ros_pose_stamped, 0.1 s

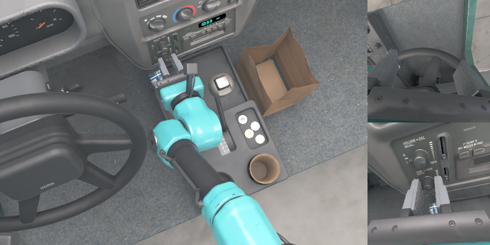R 878 26 911, 89 38 -27, 37 -93 -8, 22. L 468 251 1132, 0 0 -100, 0 100 0, 94. Camera 571 -5 1829, 18 -1 -98, 1 -100 1
right_pose: {position: {x: 0.8780, y: 0.0259, z: 0.9108}, orientation: {x: -0.787, y: -0.129, z: -0.586, w: 0.144}}
right_gripper: {position: 0.0215}
left_pose: {position: {x: 0.4675, y: 0.2507, z: 1.1322}, orientation: {x: 0.000, y: -1.000, z: 0.000, w: 0.000}}
left_gripper: {position: 0.0940}

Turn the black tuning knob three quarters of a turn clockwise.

right_pose: {position: {x: 0.8561, y: 0.0156, z: 0.9188}, orientation: {x: -0.787, y: -0.129, z: -0.587, w: 0.144}}
left_pose: {position: {x: 0.4675, y: 0.2505, z: 1.1322}, orientation: {x: 0.000, y: -1.000, z: 0.000, w: 0.000}}
